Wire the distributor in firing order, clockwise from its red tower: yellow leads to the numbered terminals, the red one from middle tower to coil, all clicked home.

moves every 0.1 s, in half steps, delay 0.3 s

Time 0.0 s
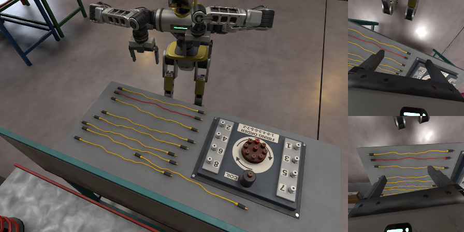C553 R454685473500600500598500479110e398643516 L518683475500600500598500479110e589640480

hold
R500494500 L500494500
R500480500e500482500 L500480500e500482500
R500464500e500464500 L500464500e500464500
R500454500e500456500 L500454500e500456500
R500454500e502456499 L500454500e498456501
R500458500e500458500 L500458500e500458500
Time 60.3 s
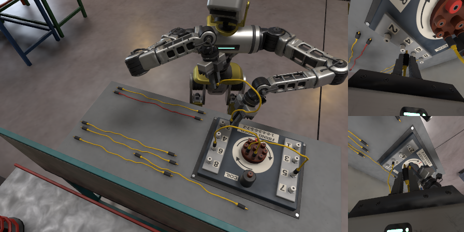C553 R544678414520595474580500561015e465647420 L564716395457589482520490403015e657661423

R577546421486522490500 L611504441498484524500e553514588
R567552410483522489500 L610502437495482523500
R559556400482522489500 L607498434494480521500
R553560393478522491500 L599494437498478513500
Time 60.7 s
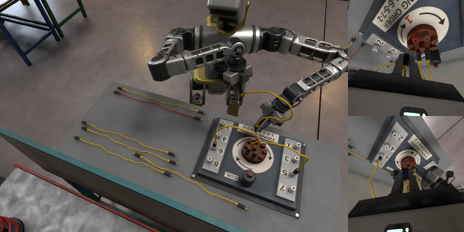C553 R563686403518593467587500549015e484647413 L586717385447582478530494405015e673664443

R548564393476522491500 L591490438502476506500
R541566397478520493500 L577486442508476493500
R534568408481518494500e551538500 L564490447516476484500
R524568433485514494500 L543510460515480482500
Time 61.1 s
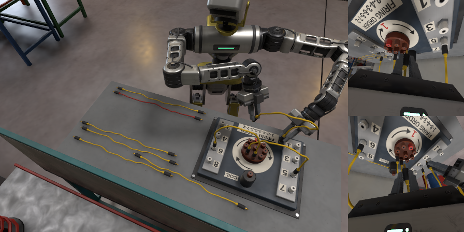C553 R578701378517584449595500531015e496656411 L612716369442574466548497412015e676666451

R513562458490508497500 L526532476510488486500
R504546480495504497500 L511540490
R499528492 L503534497501498497500
R497514499 L498520501
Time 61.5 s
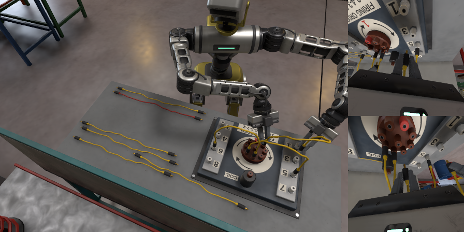C553 R584714364514578439598500522015e506664411 L622717361454582466559500419015e674665445

L498506501
hold
hold
hold
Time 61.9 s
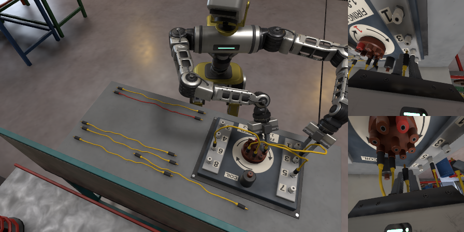C553 R584719363514577437598499521015e506667411 L623723360457584467560500420015e673666444

hold
R499512496 L500510500
R500522494 L500522500501500502500e499498496
R501526497497500499500 L498526501
R500522500 L500522500
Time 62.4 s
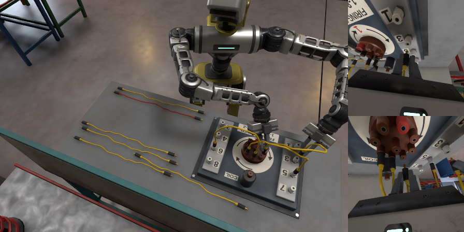C553 R584719363514577437598499521015e506667411 L623723360457584467560500420015e673666444

R498522501 L501522502
R499520498 L500520500
R500512500
hold
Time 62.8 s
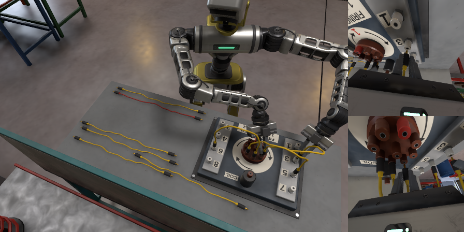C553 R584725362514576437598499521015e506670412 L623729360456584467560500420015e673667443

hold
R499516498 L498516501
R497528499 L498526501
R497530499 L498530501
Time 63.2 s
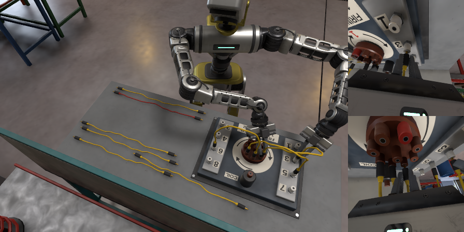C553 R584726362515576436598499521015e506671412 L623730360456583467560500420015e673667443

R497534499 L498532501
R499530498e509508501 L498532501
Re504502501 L498528501
R499520498 L498518501
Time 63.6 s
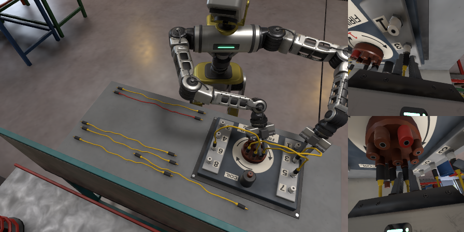C553 R584729362515574435598499521015e507673412 L623733360456583465561499420015e673668443

R499508498 L498506501
R497502499 L498500501
R497498499 L498496501
hold
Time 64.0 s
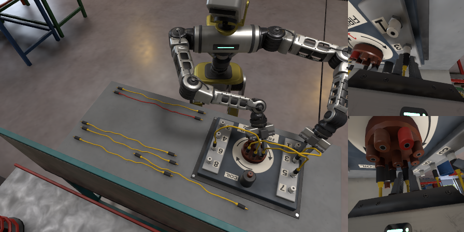C553 R584729362515574435598499521015e507672412 L623733360455582465561499420015e673669443

R497496499
hold
hold
R497498499500500500510 L498498501500502500510
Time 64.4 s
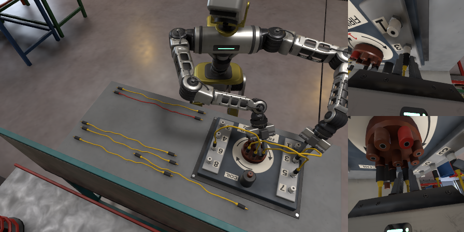C553 R584729362514576436598499521015e507672412 L623733360456583467560500420015e673669443

R497500499500500500506 L500500500500500500506
R500502500
R501500502 L503502501
R499492511 L505494502
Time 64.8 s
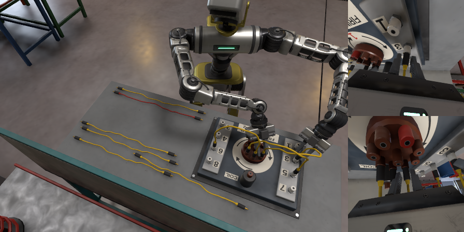C553 R583729362514576436598499521021e507672412 L622732360456583467560500420021e673669443

R496478520 L509484508
R491458537503502501500 L515468514
R484440554504504501500 L522454520
R474430574511512502500e482454498 L523446524e517480532
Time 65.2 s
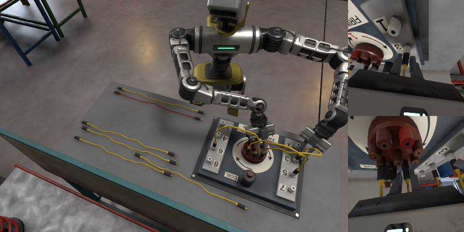C553 R583726364515576437598499521021e506670411 L624731360456583467560500420021e673668444

R464428588520522504500e487452500 L519444525500502500500e508484518
R454440596533534504500e489464499 L510452524e512492528
R442456598543542502500 L501466523e510496524
R433470597548546498500 L492476520e508496516
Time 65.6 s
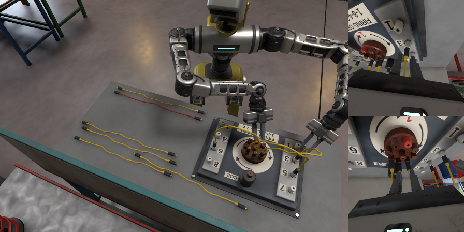C553 R577710382506583445600499509021e501661411 L628718366456583467560500420021e676665451

R427482595551548493500e449492500 L482482517e504498511
R419490591551546489500e422478505 L475488515499500503500e503496508
R414496590550542485500e400494511 L470492517
R409504588547534484500e388522519 L463496517
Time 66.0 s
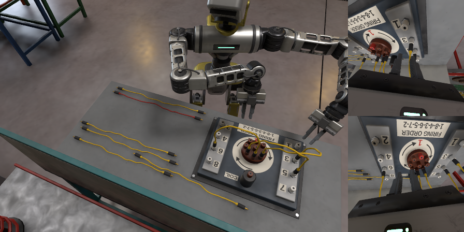C553 R564704401496596473598498478021e494658411 L627713370456583467560500420021e678664455

R403512581545526483500 L459500516500502500500
R400518574540516482500 L456502515
R397522569536508481500 L453504516499502503500
R395526565533498485500 L451506517499502503500
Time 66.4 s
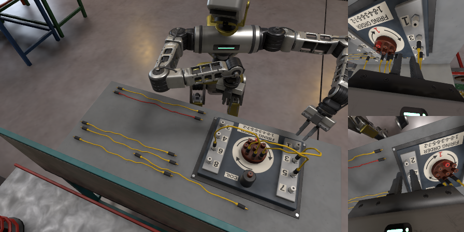C553 R544705419505600507589499454021e470662415 L619712373455583467559500420021e678663456

R393532559529490486500 L449506517
R392536554526484489500 L446506516500502500500
R392538554525478492500 L446506516500504500500
R395540551521474493500 L446508516
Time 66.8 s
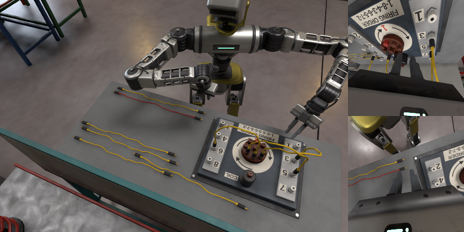C553 R518711435517593533589499455021e443672433 L607714378454582467558500419021e677664453

R395544551519472494500 L444508517501502502500
R395546552516472497500 L444506517501504502500
R396546554514472497500 L444506515500504500500
R399548557513470500500 L444506517
